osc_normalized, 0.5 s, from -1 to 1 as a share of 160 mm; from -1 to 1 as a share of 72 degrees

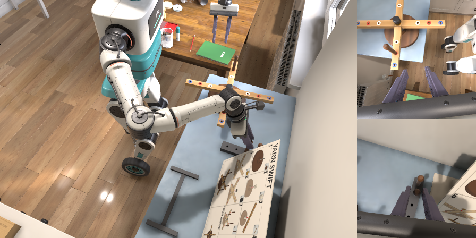R 608 -335 940, 47 0 -88, 0 -100 0, 32. L 411 174 1014, 5 -36 -93, -99 -12 -1, 48. Base. Camera 437 -902 1810, -12 57 -81, 98 22 1

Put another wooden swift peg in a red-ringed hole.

[0.002, 0.002, -0.249, 0.000, 0.000, 0.000, 0.49, 0.000, 0.000, 0.000, 0.000, 0.000, 0.000, 0.26, 0.000, 0.000, 0.000]
